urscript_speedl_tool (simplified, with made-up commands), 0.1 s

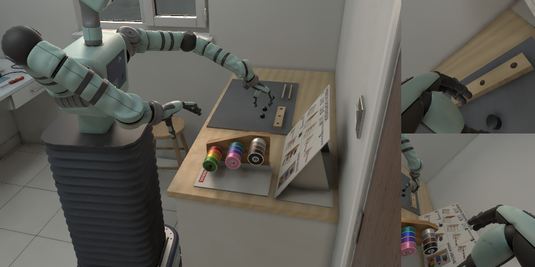R -70 535 971, 40 87 30, 70 -50 51, 81, tips 13 -10 103, 18 89 104, 3 90 105. L 254 796 1601, -2 100 0, -100 -2 -10, 54, tips 13 -6 104, 18 -72 105, 4 -72 105. Base. Camera 875, -2 51 86, 100 5 0

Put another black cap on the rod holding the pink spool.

right: speedl(in_tool([0.000, 0.000, 0.000, 0.00, 0.00, 0.00]), a=5)
right: rq_move(0)
right: set_thumb([0.000, 0.000, 0.000])
right: set_index([0.000, 0.000, 0.000])
right: set_middle([0.000, 0.000, 0.000])
left: speedl(in_tool([0.000, 0.000, 0.000, 0.00, 0.00, 0.00]), a=5)
left: rq_move(84)
left: set_thumb([0.000, 0.000, 0.000])
left: set_index([0.000, 0.000, 0.000])
left: set_middle([0.000, 0.000, 0.000])
set_base([0.000, 0.000, 0.00])
